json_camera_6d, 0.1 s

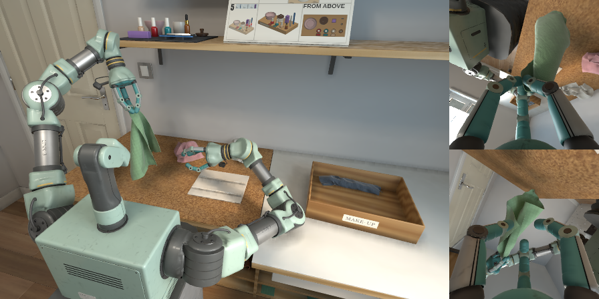R -147 33 999, -95 13 29, -19 48 -86, 40, tips 0 -28 147, 24 14 147, -24 14 147. L -332 -145 897, 29 94 19, -51 -2 86, 0, tips 0 5 148, 5 -7 147, -7 -8 149. Base. Camera 666, 1 -88 -47
{"right": {"position": [-0.147, 0.033, 0.999], "rotation": [0.252, 0.869, 0.426, -0.192, 0.476, -0.858], "gripper": 0.040, "thumb": [0.000, -0.028, 0.147], "index": [0.024, 0.014, 0.147], "middle": [-0.024, 0.014, 0.147]}, "left": {"position": [-0.332, -0.145, 0.897], "rotation": [-0.811, 0.348, -0.470, -0.507, -0.015, 0.862], "gripper": 0.000, "thumb": [0.000, 0.005, 0.148], "index": [0.005, -0.007, 0.147], "middle": [-0.007, -0.008, 0.149]}, "base": [0.000, 0.000, 0.000]}

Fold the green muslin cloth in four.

{"right": {"position": [-0.147, 0.033, 1.000], "rotation": [0.252, 0.869, 0.425, -0.192, 0.476, -0.859], "gripper": 0.040, "thumb": [0.000, -0.029, 0.147], "index": [0.025, 0.014, 0.147], "middle": [-0.025, 0.014, 0.147]}, "left": {"position": [-0.331, -0.145, 0.899], "rotation": [-0.811, 0.347, -0.471, -0.507, -0.015, 0.862], "gripper": 0.004, "thumb": [0.000, -0.010, 0.140], "index": [-0.008, 0.004, 0.137], "middle": [0.011, 0.006, 0.137]}, "base": [0.000, 0.000, 0.000]}
